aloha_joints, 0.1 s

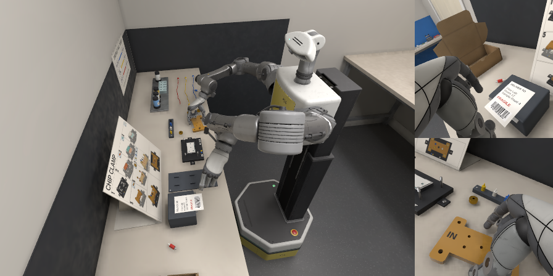R joints 10 73 -16 118 -108 51 -147, 496 -287 24, -5 34 -94, 99 14 0, 48, tips 11 7 134, 16 95 135, 6 47 81, -11 43 71. L joints 118 64 -116 129 -112 90 -24, 524 277 163, 31 2 -95, -40 -90 -16, 34, tips 14 -16 125, 16 -86 127, 7 -47 80, -11 -43 71. Torso joints 728. Base. Camera 571 818 891, -9 -73 -67, -99 14 -2
[2.058, 1.114, -2.023, 2.243, -1.956, 1.565, -0.417, 0.33, 0.014, -0.016, 0.125, 0.016, -0.086, 0.127, 0.007, -0.047, 0.080, -0.011, -0.043, 0.071, 0.183, 1.281, -0.278, 2.056, -1.889, 0.890, -2.563, 0.46, 0.011, 0.007, 0.134, 0.016, 0.095, 0.135, 0.006, 0.047, 0.081, -0.011, 0.043, 0.071, 0.728, 0.000, 0.000, 0.000]

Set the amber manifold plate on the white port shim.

[2.058, 1.114, -2.024, 2.243, -1.956, 1.564, -0.417, 0.33, 0.013, -0.015, 0.125, 0.016, -0.085, 0.126, 0.007, -0.047, 0.080, -0.011, -0.043, 0.070, 0.185, 1.272, -0.291, 2.046, -1.898, 0.890, -2.568, 0.46, 0.012, 0.007, 0.134, 0.016, 0.095, 0.136, 0.006, 0.047, 0.080, -0.011, 0.044, 0.072, 0.728, 0.000, 0.000, 0.000]
